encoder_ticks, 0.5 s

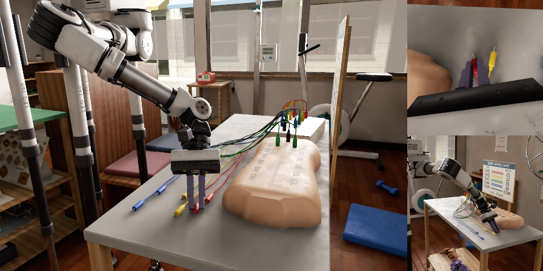R joints 86 99 -124 122 -141 72 122, 607 -340 796, 24 -59 -77, -93 -38 -1, 11. Torso joints 655. Base. Camera 847 -860 1130, -37 88 -30, 92 38 -3
3028,3176,637,3433,443,2870,3440,11,655,0,0,2048

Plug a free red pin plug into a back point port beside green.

3094,3240,836,3415,823,2814,3356,0,656,0,0,2048
